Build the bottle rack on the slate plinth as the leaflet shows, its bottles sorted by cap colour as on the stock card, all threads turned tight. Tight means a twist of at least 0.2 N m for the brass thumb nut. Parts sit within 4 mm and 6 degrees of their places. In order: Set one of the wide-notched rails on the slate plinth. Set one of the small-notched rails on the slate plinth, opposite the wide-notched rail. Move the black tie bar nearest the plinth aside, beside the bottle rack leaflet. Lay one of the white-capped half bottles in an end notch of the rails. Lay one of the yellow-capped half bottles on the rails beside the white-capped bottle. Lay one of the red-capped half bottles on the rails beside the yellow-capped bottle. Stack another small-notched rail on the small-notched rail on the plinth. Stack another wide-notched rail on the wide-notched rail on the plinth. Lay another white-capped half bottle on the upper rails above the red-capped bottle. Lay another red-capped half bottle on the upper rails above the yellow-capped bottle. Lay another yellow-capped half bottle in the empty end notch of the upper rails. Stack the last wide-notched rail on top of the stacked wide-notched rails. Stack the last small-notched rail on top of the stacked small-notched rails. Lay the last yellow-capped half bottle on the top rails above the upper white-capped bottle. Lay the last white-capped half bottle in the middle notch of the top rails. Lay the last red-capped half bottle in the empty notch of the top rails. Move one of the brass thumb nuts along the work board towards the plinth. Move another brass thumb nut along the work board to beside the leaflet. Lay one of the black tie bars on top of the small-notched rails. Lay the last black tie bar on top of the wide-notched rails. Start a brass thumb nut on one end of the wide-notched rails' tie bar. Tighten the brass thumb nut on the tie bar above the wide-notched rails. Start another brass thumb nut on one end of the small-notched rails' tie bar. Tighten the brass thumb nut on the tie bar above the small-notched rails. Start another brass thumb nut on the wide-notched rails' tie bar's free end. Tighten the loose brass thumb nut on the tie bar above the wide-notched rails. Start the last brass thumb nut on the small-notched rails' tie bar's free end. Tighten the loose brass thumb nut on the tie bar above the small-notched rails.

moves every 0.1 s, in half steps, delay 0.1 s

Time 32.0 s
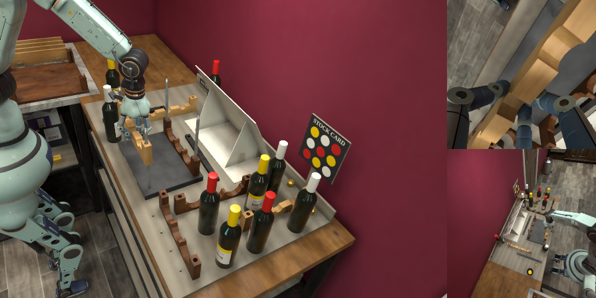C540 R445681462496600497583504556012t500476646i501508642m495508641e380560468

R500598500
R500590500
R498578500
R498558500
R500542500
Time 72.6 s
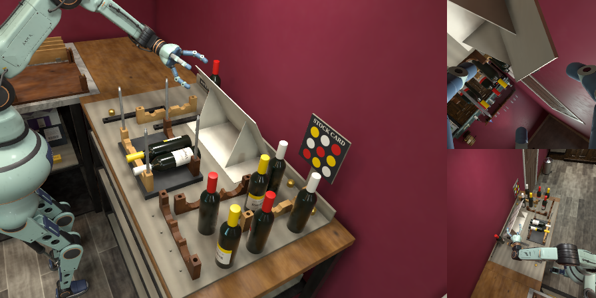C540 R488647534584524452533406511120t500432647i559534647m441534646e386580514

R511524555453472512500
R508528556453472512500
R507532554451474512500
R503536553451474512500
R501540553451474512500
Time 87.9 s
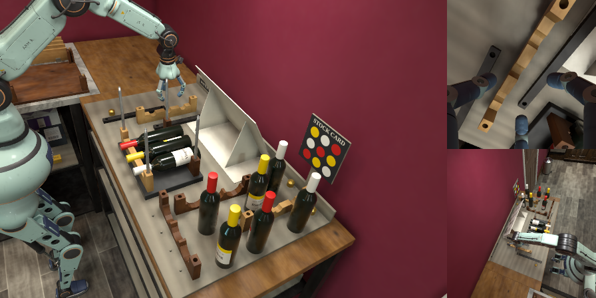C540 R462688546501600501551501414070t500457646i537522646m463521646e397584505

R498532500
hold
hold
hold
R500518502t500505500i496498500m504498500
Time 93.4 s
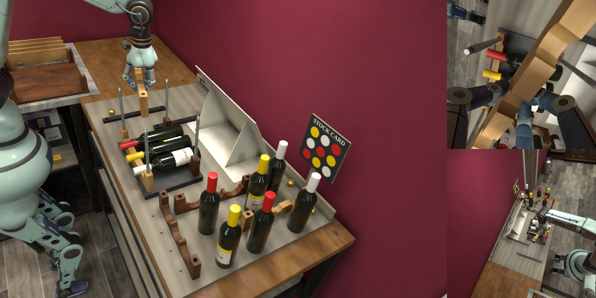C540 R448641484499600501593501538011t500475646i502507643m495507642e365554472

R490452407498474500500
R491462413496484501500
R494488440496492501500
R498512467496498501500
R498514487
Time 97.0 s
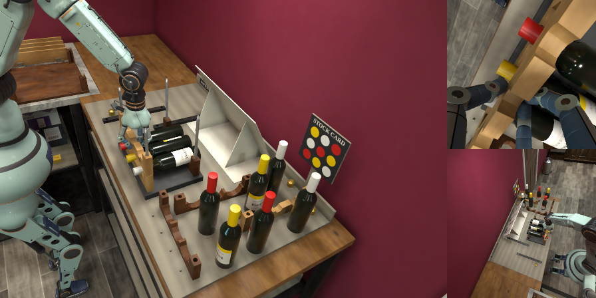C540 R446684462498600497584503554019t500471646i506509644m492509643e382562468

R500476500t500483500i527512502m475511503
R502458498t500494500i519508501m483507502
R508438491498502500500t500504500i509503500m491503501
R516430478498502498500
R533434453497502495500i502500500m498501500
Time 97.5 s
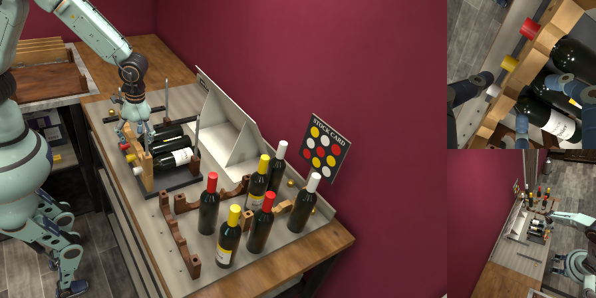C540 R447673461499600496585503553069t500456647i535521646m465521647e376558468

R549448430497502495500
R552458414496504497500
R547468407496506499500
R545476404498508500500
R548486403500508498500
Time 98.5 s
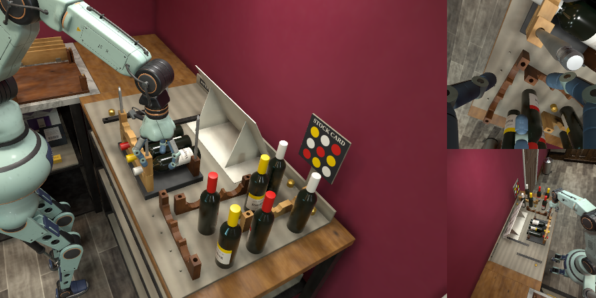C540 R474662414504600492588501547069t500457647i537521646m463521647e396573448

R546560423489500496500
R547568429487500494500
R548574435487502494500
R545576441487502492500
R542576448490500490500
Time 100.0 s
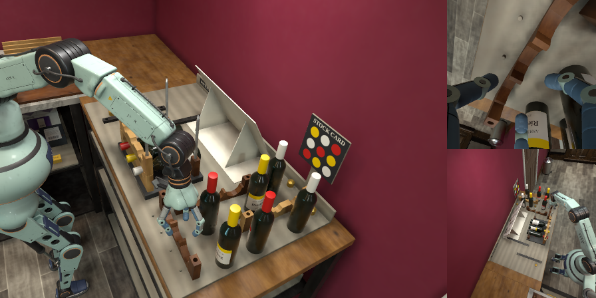C540 R492695386511597478589500546062t500461647i534520646m466519647e413601434

R506546491t500505500i496497500m505497500
R506542491t500505500i496497500m505497500
R503538492t500505500i496498500m505497500
R503530494t500505500i496498500m505497500
R503520494t500505500i496498500m505497500
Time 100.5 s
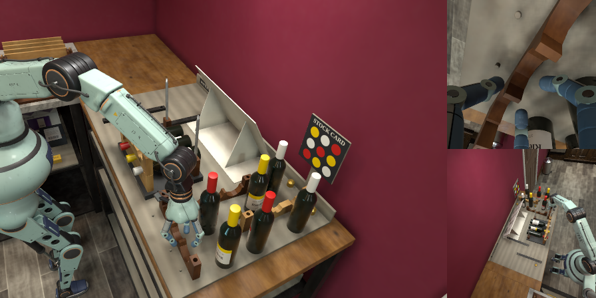C540 R493707384511597478589500546045t500470647i527516646m474515647e416609432

R501510496t500505500i496498500m505497500
Rt500505500i496498500m505497500
Rt500505500i496498500m505497500
Rt500505500i496498500m505497500
Rt500500499i496498500m505497500
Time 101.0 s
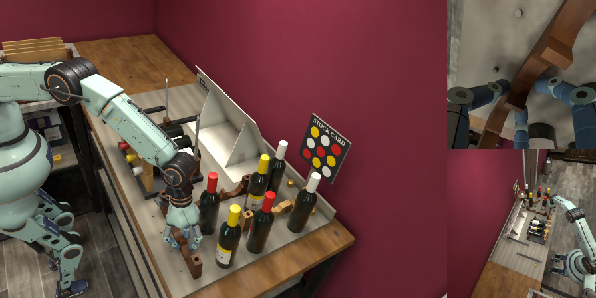C540 R494708384511597478589500546031t500477647i522513646m481511647e416610432

Ri496497500m501500499
Rt500499500i496497500m500500499
Ri496497500
Rt500509496i489494494m513493494
Rt500519491i480488487m524486486
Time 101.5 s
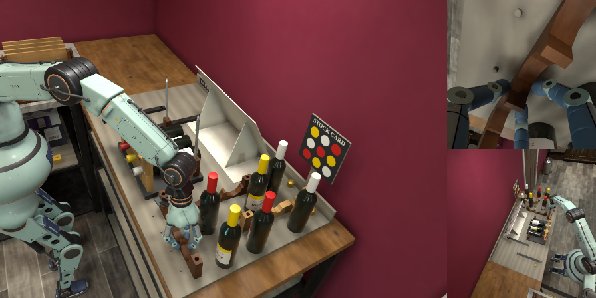C540 R494708384511597478589500546027t500475647i517510647m483510646e416610432

Rt500525487i475484481m529483480
Rt500526486i481484485m528481478
Rt500529483i486483487m527479475
Rt500532480i486481486m529478472
Rt500533480i486480485m528477472
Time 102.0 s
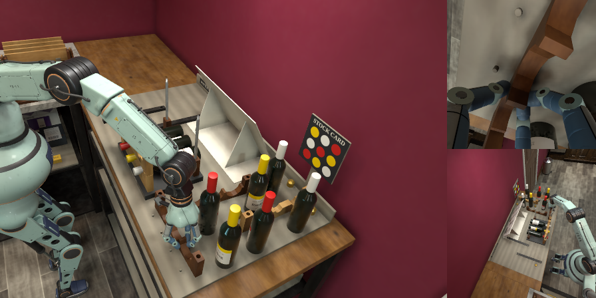C540 R494708384512597477589500546011t500478645i504509641m494506642e416609432

Rt500532480i486478484m522480478
Ri487477485m520481480
hold
Ri488476485m519482481
Rt500532479i489475484m518483482
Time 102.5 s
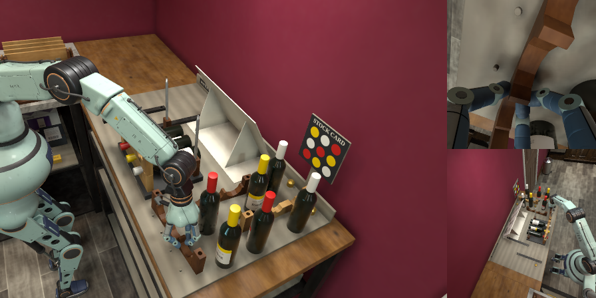C540 R494708384512597478589500546009t500478645i503510641m496503640e416609432

hold
Rt500532478i489472482m516490487
R500504502t500531480i489470481m515493489
R500482502t500530481m514493490
R498452500i489468480
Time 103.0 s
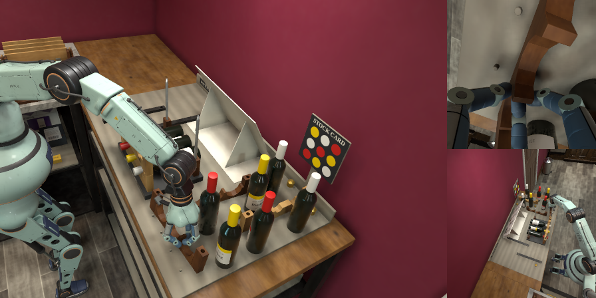C540 R494707384511597478589500546007t500481643i505511642m498497638e415609432

R494418501498498502500t500531478i487467477m510496493
R488398508497502504500t500523487i475483475m517493485
R494394523500512502500m517493486
R501418529502516500500t500494505i505500505m489509512
R503460517502510500500t500492508i511501510m480512521
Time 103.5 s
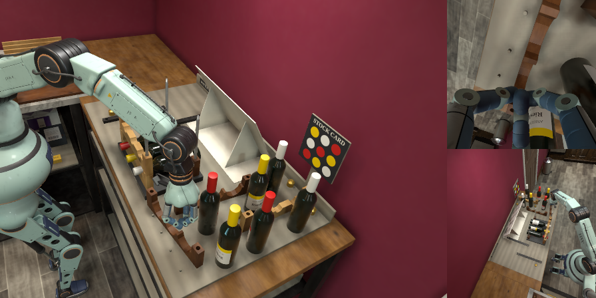C540 R492684387509597477591501541004t500494639i496504637m516491625e411596436

R502492502500504500500t500495506i511500508m482511519
R500502498t500505502i501495502
Rt500509500i496494499
Rt500506500i498498499m495504502
R498506502504494503500t500489499i510505498m484509500
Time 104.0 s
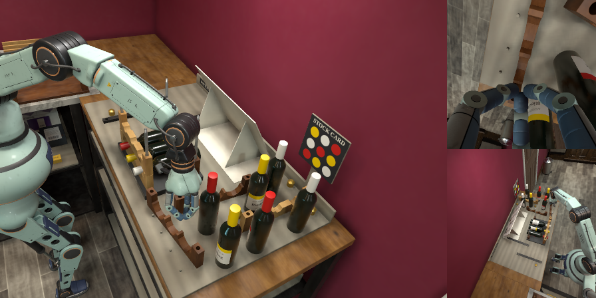C540 R492681388508597477592501538001t500490648i509505648m496502647e411596437

R495514505511486506500t500478499i521512499m475514500
R492522509517476509500t500474499i527516500m471516500
R490526512520470512500t500478499m479512500
R487528514522472512500
R487532514523474510500i505502499
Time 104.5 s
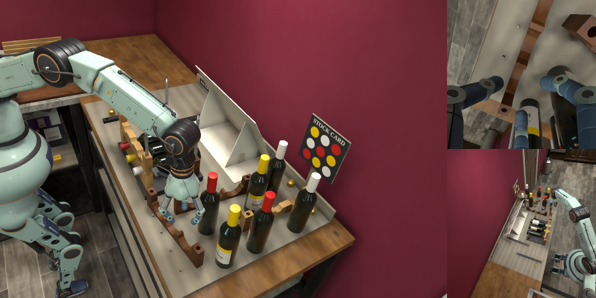C540 R490686391504599490584502555063t500461647i534520647m465520647e412601433

R490538510515482507500t500498500
R495540505506492503500
R500528502502498500500
hold
hold
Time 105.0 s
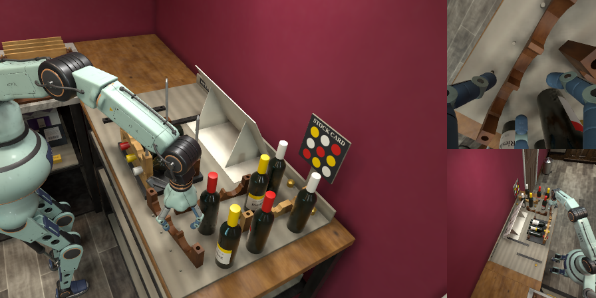C540 R489694393500600500577500564070t500457646i537521646m463521647e414607430

hold
R500520500t500505500i496498500m504498500
R500538498
R500548498t500505500i496498500m504498500
R500546498t500505500i496498500m505497500
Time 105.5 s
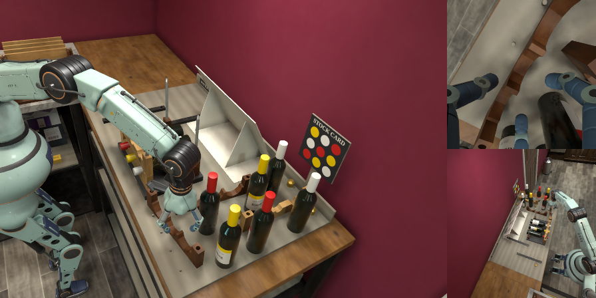C540 R489700393500600500577500564063t500461646i534520646m466520647e415610430

R500544500t500505500i496498500
R500538500t500505500i496498500m505497500
R500530500t500505500i496498500m505497500
R500522500t500505500i496498500m505497500
Rt500505500i496498500m505497500
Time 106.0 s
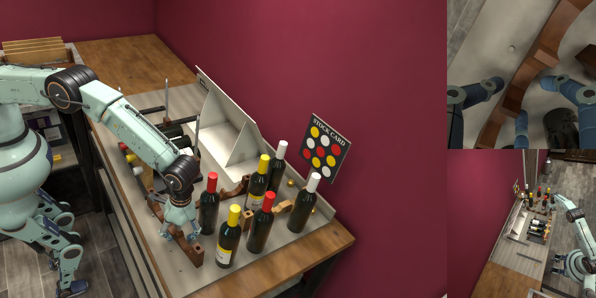C540 R489710392500600500577500564048t500469646i529517646m472516647e416615429

R500504500t500505500i496498500m505497500
Rt500505500i496498500m505497500
Rt500505500i496497500m505497500
Rt500499500i496497500m505497500
Ri496497500m505497500
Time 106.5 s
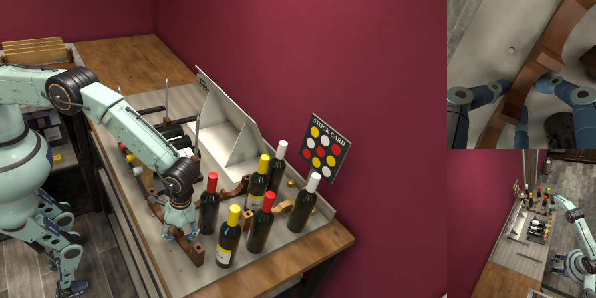C540 R488711392500600500577500564034t500476647i523513646m479512647e416615429

Ri496498500m505497500
Ri496498500m505497499
Ri496498500m501499499
Ri496498500
Ri496498500m499500500
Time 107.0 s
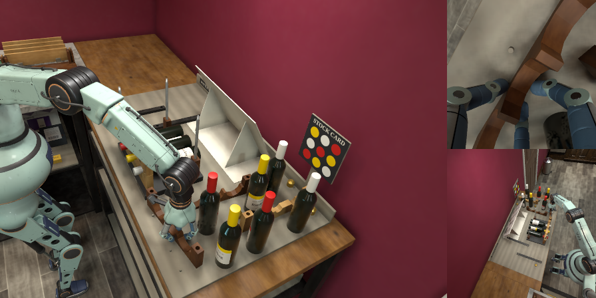C540 R489711393500600500577500564028t500473647i517510647m484510647e417615429

Ri496497500
Ri496497500
Ri495497500
Ri495496500
Ri494496499
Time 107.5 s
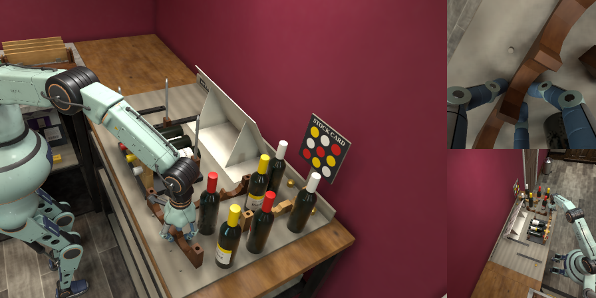C540 R489711393500600500577500564025t500472647i512508648m484510647e417615429

Ri494495499
Ri494495499
Ri494495499
Rt500514495i484489489m515491492
Rt500527488i471482474m529483480
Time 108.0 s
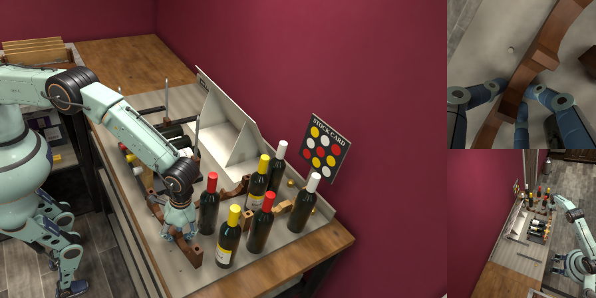C540 R488711393500600500577500564018t500472647i505506647m487508645e416615429

R500500500t500535481i466477461m535480469
Rt500534481i469478465m529482473
Rt500534480i468477464m529482472
Rm529482473
Rt500533481
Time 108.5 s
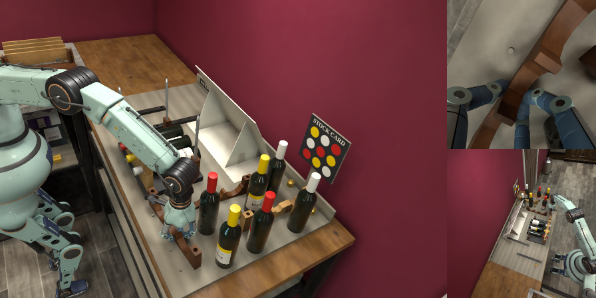C540 R488711393500600500577500564012t500475646i502506645m492506643e416615429

hold
hold
R500474500
R498446500
R492420497497496504500
R487406496495490507500
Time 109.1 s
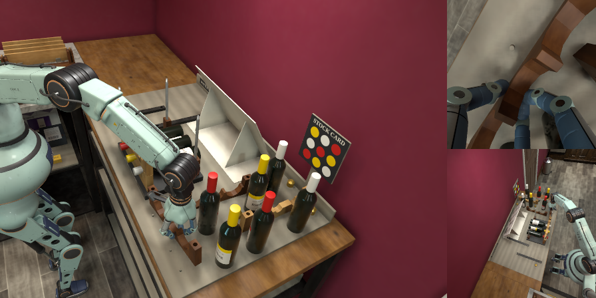C540 R488704392500600499577500564012t500475646i502506645m492506643e415609430

R480396500492484513500
R472398509491482517500
R470400519491482519500
R469400525493484519500
R470402533492488521500
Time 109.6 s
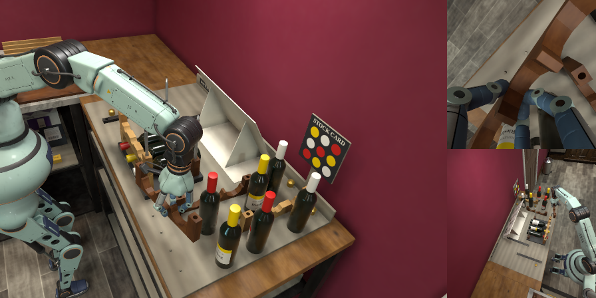C540 R481676394488599491566515574012t500475646i502506645m492506643e410596436

R471404539492490521500
R472406546493492519500i469477464
R472408552493494517500
R475412559491496515500
R480416568494500511500
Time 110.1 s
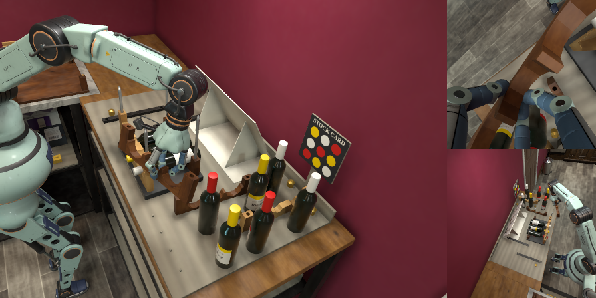C540 R473649407473594481556531577012t500475646i502506645m492506643e407586446

R488426577497506508500
R495436584498510502500
R506454592501514496500
R513466600504518491500
R521480601504520487500
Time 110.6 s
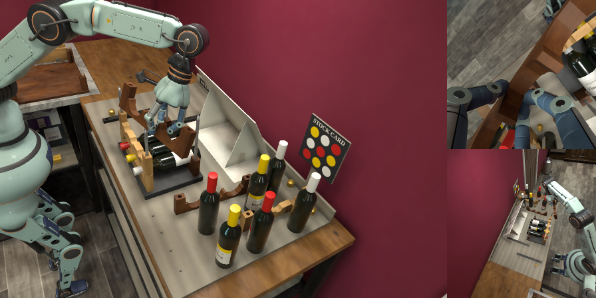C540 R472634428472594482562532571012t500475646i502506645m492506643e404580457

R525488602507520485500
R527492602509520483500
R528494603509520483500
R528498603511518484500
R529500601511514484500
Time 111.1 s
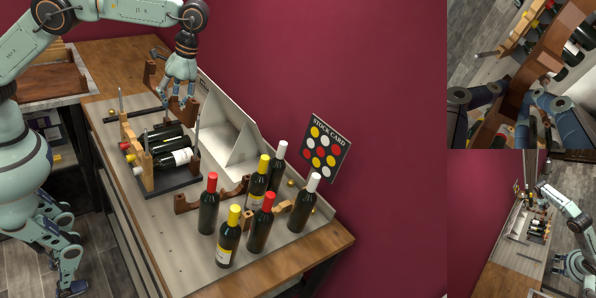C540 R479631456484598492578518559012t500475646i502506645m492506643e402578466

R528500596511510484500
R523504587510506488500
R516514560510502492500
R509524532
R502516511
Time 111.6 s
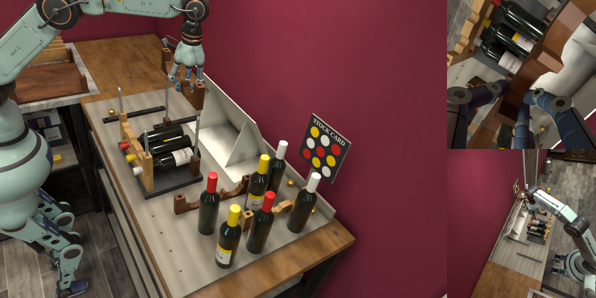C540 R485634478494600501583504555012t500475646i502506645m492506643e402577472

R500506502
R500500500500500498500
hold
hold
R500514498502498498500
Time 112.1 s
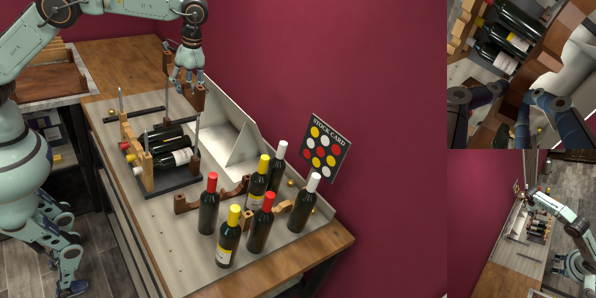C540 R485635479495600502583503555012t500475646i502506645m492506643e401577472

R500528498
R498524498502498498500
R500514500
R500510500
R500510500
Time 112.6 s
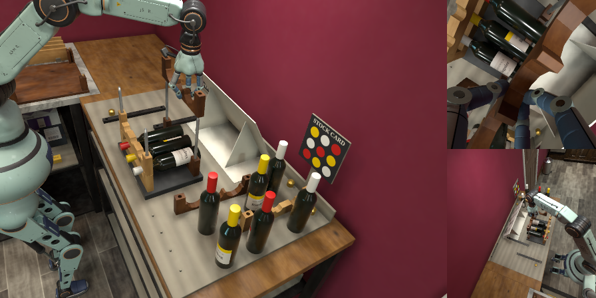C540 R485641479496600503583501556012t500475646i502506645m492506643e400576472

R500512500
R500516500
R498532500
R498550500
R500572500
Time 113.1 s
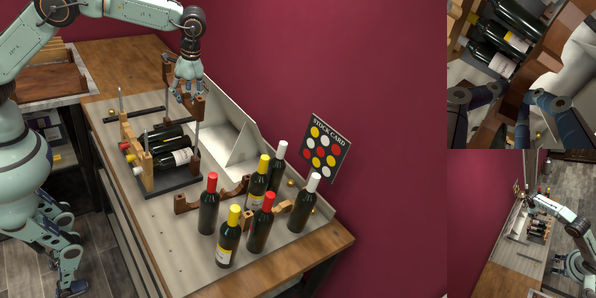C540 R485649479496600503583501556012t500475646i502506645m492506643e401576472

R502590500
R500602500
R500602500
R500598500
R500586500
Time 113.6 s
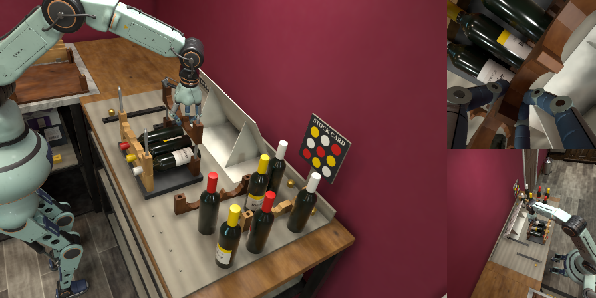C540 R485673479496600503582501557012t500475646i502506645m492506643e406582473

R498566500
R498546500
R500520500
R500506500
hold
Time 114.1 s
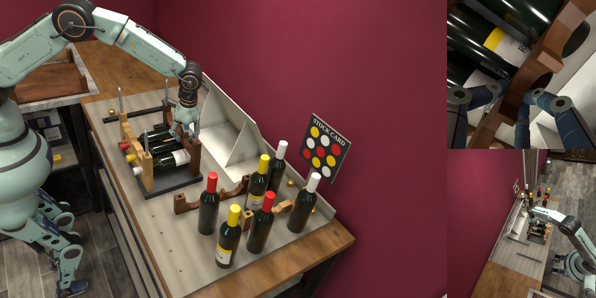C540 R485686479496600503582501557012t500475646i502506645m492506643e409585473

hold
R500498500t500518493i482486485m517489489
Rt500501500i499500500m501500500
R500496500t500498500i502501500m498501500
R500496500t500496499i503502499m497502499
R500494500t500490500i514506500m488506501
R500490500t500476500i531514501m476512503
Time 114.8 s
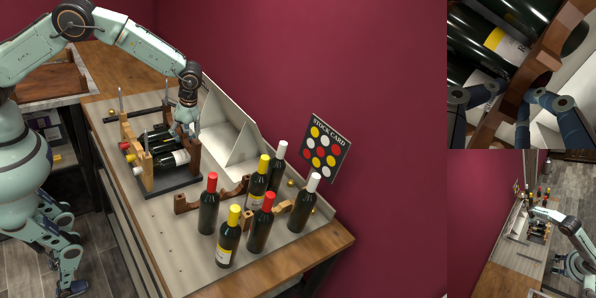C540 R485685479496600503582501557020t500470646i505509645m489508643e409585473

R500476498t500469500i539518501m467517503
R502460498t500465500i540520500m464520502
R508440499499498496500t500480500i528514499m473515500
R516426501496496489500t500493500i516508499m484509499
R532424502488488476500t500502499
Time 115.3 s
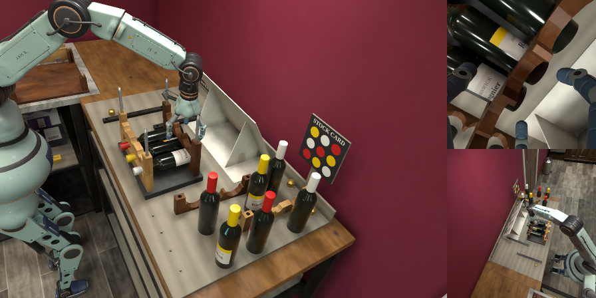C540 R487672479500600502582499558118t500429647i556533647m444532647e405581473

R544436502482480464500t500503500
R548442504479476460500
R548440506477474459500
R544442506477474459500
R542444505476472461500
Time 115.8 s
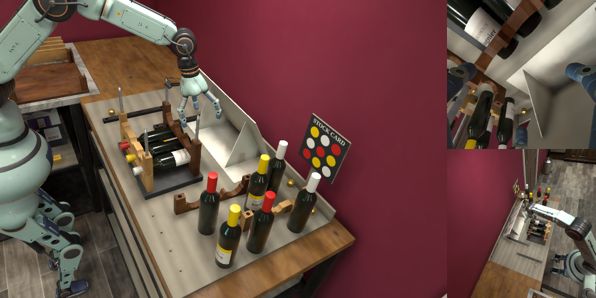C540 R499657479532594489566486574119t500432647i558534647m442534646e395572476

R539442507476470461500i501500500
R539444511478468464500
R538444515480466464500
R538444515484466463500
R539442519486464463500
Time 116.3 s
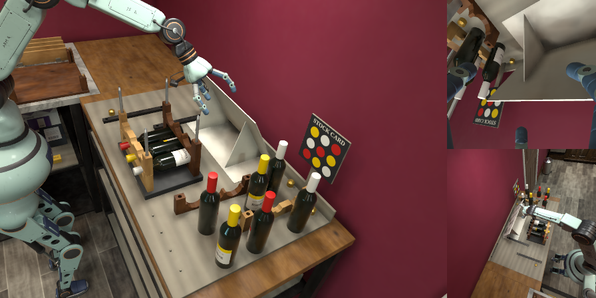C540 R511641482566574487535484592119t500432647i559534647m442534646e387566477

R539442523488462463500
R540444527490462464500
R541444532494464462500
R539448533494464462500
R537448531495464460500
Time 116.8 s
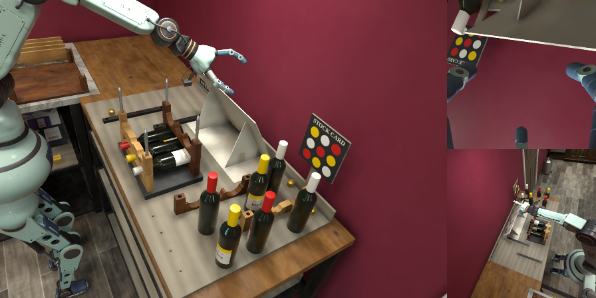C540 R522625491588547509497487599119t500432647i559534647m442534646e386565475

R532454526496470465500
R525466521495476473500
R514482513497484483500
hold
R500498500
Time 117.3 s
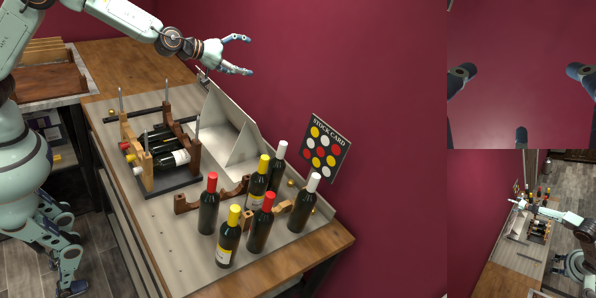C540 R528615497593526528473495596119t500432647i559534647m442534646e390567473

hold
hold
B500499500
B500497500
B500494500
B500492500
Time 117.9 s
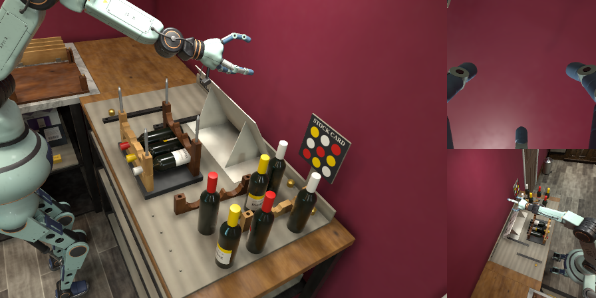C540 R529615496593526528473495596119t500432647i559534647m442534646e390567472

B500490500
B500488500
B500486500
B500483499
B500481499
